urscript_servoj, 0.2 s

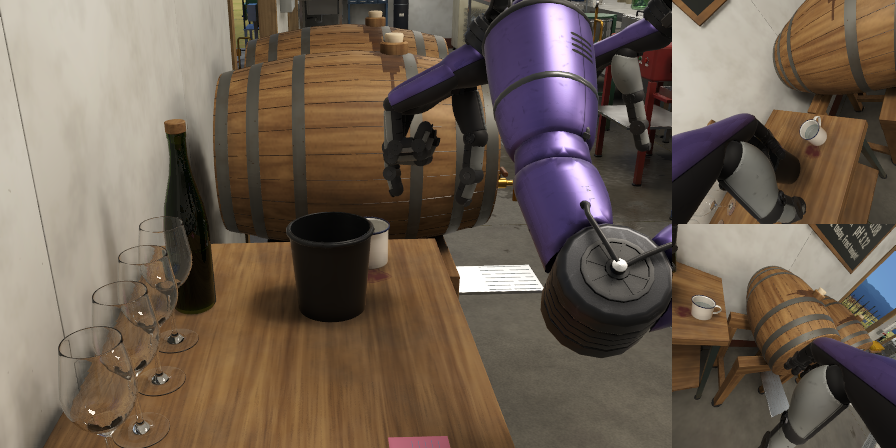R joints 108 11 -82 108 68 -100 93, 660 67 1120, 0 0 -100, 100 0 0, 168, tips 26 -18 216, 37 182 218, 7 183 219, -22 184 213, -49 181 180. L joints 67 55 -31 114 51 -113 42, 727 545 1110, -7 13 -99, -97 -25 3, 61, tips 26 -21 218, 27 -141 220, 11 -76 130, -18 -71 116, -37 -68 104. Torso joints 410. Camera 85 1420 1482, 65 -66 -38, -72 -70 -2
servoj([1.8798, 0.1980, -1.4329, 1.8818, 1.1883, -1.7398, 1.6227]) # right
rq_move(0) # right
set_thumb([0.026, -0.018, 0.216]) # right
set_index([0.037, 0.182, 0.218]) # right
set_middle([0.007, 0.183, 0.219]) # right
set_ring([-0.022, 0.184, 0.213]) # right
set_little([-0.049, 0.181, 0.180]) # right
servoj([1.1633, 0.9609, -0.5444, 1.9975, 0.8851, -1.9715, 0.7359]) # left
rq_move(162) # left
set_thumb([0.026, -0.021, 0.218]) # left
set_index([0.027, -0.141, 0.220]) # left
set_middle([0.011, -0.076, 0.130]) # left
set_ring([-0.018, -0.071, 0.116]) # left
set_little([-0.037, -0.068, 0.104]) # left
set_torso([0.410])

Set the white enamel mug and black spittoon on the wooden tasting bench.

servoj([1.8792, 0.1981, -1.4319, 1.8800, 1.1903, -1.7386, 1.6199]) # right
servoj([1.2374, 0.8471, -0.6613, 1.9154, 0.7258, -2.0154, 0.7596]) # left
rq_move(163) # left
set_thumb([0.026, -0.022, 0.218]) # left
set_little([-0.036, -0.068, 0.104]) # left
